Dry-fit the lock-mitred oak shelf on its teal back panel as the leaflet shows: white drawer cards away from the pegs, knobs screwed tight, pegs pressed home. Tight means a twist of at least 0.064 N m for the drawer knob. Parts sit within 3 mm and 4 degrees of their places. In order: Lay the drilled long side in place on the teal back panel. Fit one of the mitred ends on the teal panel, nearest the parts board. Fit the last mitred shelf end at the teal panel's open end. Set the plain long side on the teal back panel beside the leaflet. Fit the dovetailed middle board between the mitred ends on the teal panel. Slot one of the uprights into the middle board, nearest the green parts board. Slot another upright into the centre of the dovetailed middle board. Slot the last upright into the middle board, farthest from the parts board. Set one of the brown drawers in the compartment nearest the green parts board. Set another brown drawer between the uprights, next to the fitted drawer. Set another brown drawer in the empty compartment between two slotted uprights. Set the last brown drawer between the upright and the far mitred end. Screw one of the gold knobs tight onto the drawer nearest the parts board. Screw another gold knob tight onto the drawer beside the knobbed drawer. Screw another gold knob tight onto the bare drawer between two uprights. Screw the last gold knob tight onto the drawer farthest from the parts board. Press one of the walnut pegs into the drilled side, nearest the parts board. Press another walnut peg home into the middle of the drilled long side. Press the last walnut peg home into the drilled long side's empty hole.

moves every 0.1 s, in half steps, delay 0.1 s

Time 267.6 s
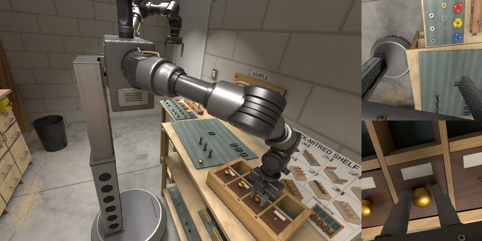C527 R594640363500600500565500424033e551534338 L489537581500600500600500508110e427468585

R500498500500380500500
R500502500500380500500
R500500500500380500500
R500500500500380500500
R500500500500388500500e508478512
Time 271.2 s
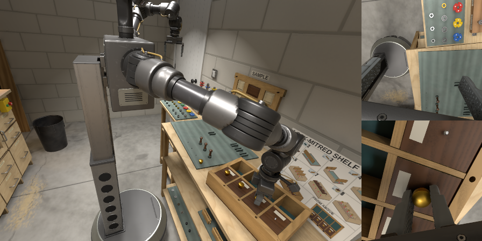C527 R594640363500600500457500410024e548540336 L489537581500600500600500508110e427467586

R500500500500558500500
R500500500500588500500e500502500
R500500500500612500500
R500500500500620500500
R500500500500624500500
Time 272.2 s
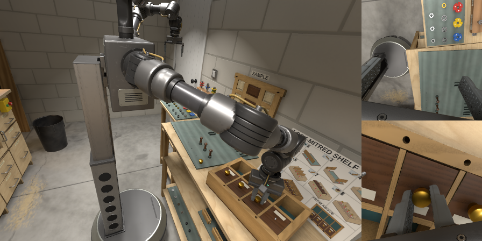C527 R594640363500600500413500549024e548543335 L489537581500600500600500508110e427468585

R500500500500624500500
R500500500500626500500
R500500500500608500500e496504498
R500500500500578500500
R500500500500554500500
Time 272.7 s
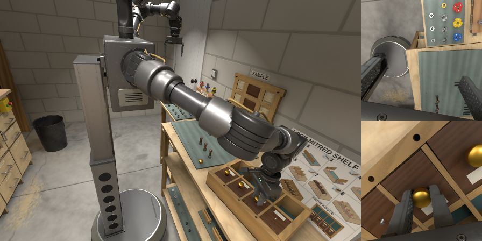C527 R594640363500600500496500600024e547546335 L489537581500600500600500508110e427468585

R500500500500542500500
R500500500500540500500
R500500500500540500500
R498500501500552500500
R498500501500570500500
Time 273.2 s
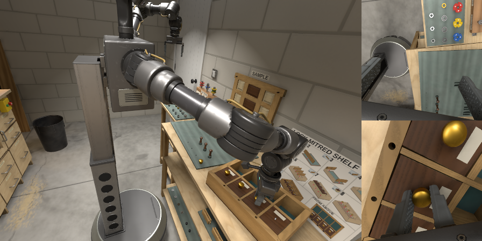C527 R594640363500600500536500593024e546547335 L489537581500600500600500508110e427468585

R501502502500580500500
R501502502500562500500e496518501
hold
R501500502500508500500
hold
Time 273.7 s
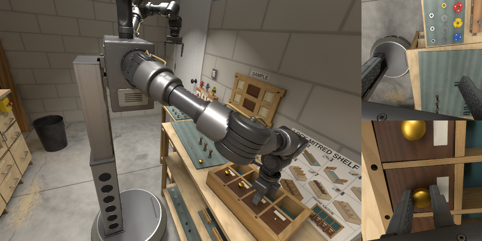C527 R594640363500600500575500566024e545550335 L488537581500600500600500508110e427468585

hold
R500500500500500500510
R500500500500500500509
hold
hold
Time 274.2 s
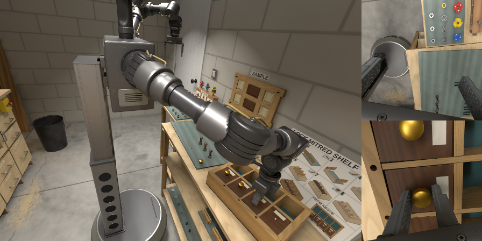C527 R594640363500600500576500565034e545550335 L489537581500600500600500508110e427468585

R500500500500482500500
R498500501500440500500
R498500501500400500500
R500500500500380500500
R500500500500378500500
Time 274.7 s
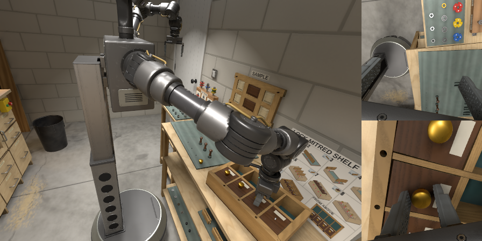C527 R594640363500600500540500592033e546549335 L489537581500600500600500508110e427468585

R500500500500376500500
R500500500500376500500
R500500500500376500500e503484501
R499500498500376500500
R500498500500376500500
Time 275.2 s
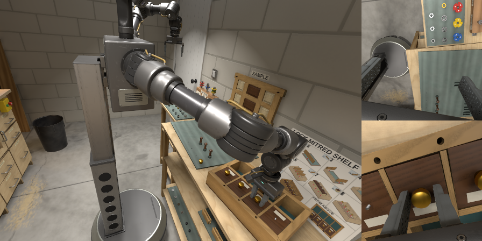C527 R594640363500600500441500581033e546547335 L489537581500600500600500508110e427468585

R500500500500378500500
R500500500500376500500
R500500500500376500500
R500498500500374500500
R500500500500376500500e504484502
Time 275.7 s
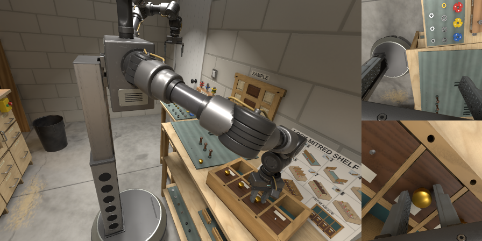C527 R594640363500600500401500489033e547545335 L489537581500600500600500508110e427468585

R500500500500378500500
R500500500500376500500
R498500501500378500500
R500500500502376499500
R500498500502376499500
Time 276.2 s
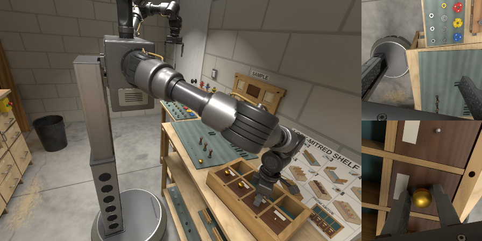C527 R594640363500600500458500409033e548542336 L489537581500600500600500508110e427468585

R499500498500376500500
R500498500500376500500e505484504
R500500500500376500500
R500498500500376500500
R500500500500376500500
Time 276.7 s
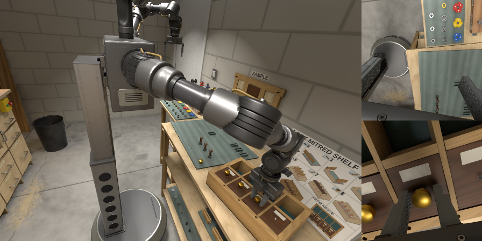C527 R594640363500600500558500419033e549539336 L489537581500600500600500508110e427468585

R500500500500378500500
R500500500502376499500e505484504
R498500501500376500500
R500500500500388500500
R500500500500418500500
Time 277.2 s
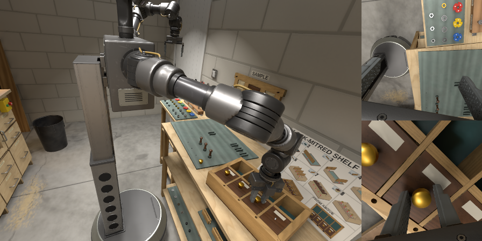C527 R594640363500600500600500509033e550536337 L489537581500600500600500508110e427467585

R500500500500446500500
R498500501500460500500
R500498500500462500500
R500500500500462500500e503488505
R501500502500464500500e513472516
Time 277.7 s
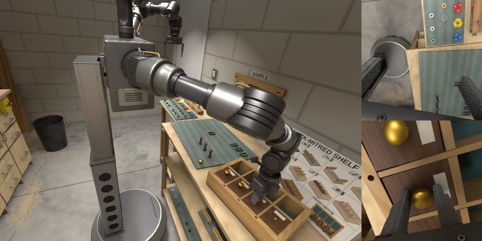C527 R594640363500600500586500551033e551535338 L489537581500600500600500508110e427468585

R500500500500474500500e514468517
hold
hold
hold
hold
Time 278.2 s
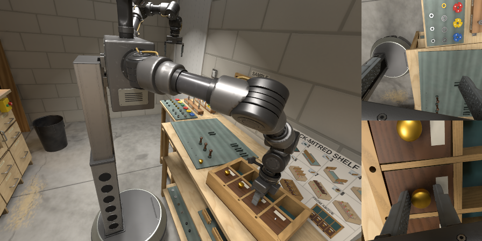C527 R594640363500600500577500564033e553530341 L489537582500600500600500508110e427468585

R500500500500500500488
hold
hold
hold
R500498500500522500500
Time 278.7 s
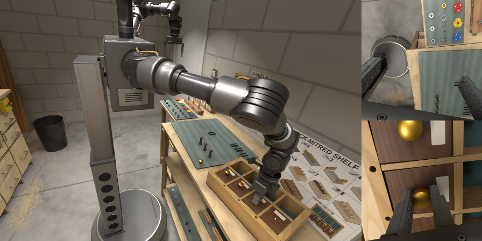C527 R594640363500600500577500563024e553530341 L489537581500600500600500508110e427468585

R500498500500566500500e492520488
R500500500500604500500
R500500500500620500500
R500500500500622500500
R500500500500624500500
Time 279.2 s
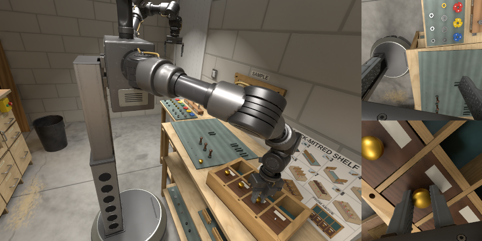C527 R594640363500600500600500501024e551534339 L489537581500600500600500508110e427468585

R500500500500610500500
R500500500500582500500
R500500500500556500500e500500500
R500500500500542500500
R500500500500540500500
